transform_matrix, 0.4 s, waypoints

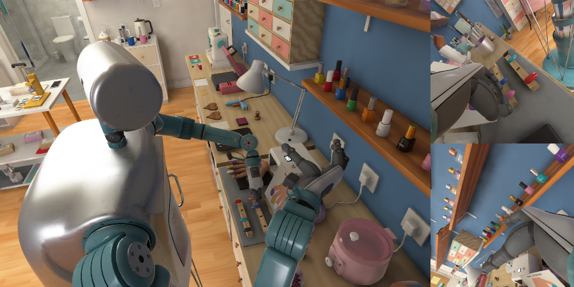R 471 -46 482, 10 98 14, 99 -9 -9, 96, tips 15 -12 123, 21 106 124, 4 106 125. L 419 229 40, 0 0 -100, 0 100 0, 9, tips 17 -30 107, 17 -64 108, 6 -43 74. Base. Camera 203 -489 863, 9 80 -59, 98 -18 -9
right matrix: 0.078 0.991 0.105 0.471 -0.152 -0.092 0.984 -0.046 0.985 -0.093 0.143 0.482; gripper: 0.096; thumb: 0.015 -0.012 0.123; index: 0.021 0.106 0.124; middle: 0.004 0.106 0.125
left matrix: -1.000 -0.004 -0.002 0.419 -0.004 1.000 -0.003 0.229 0.002 -0.003 -1.000 0.040; gripper: 0.009; thumb: 0.017 -0.030 0.107; index: 0.017 -0.064 0.108; middle: 0.006 -0.043 0.074
base: 0.000 0.000 0.000

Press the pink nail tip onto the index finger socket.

left matrix: -1.000 -0.004 -0.002 0.419 -0.004 1.000 -0.003 0.229 0.002 -0.003 -1.000 0.022; gripper: 0.010; thumb: 0.017 -0.029 0.107; middle: 0.006 -0.044 0.074
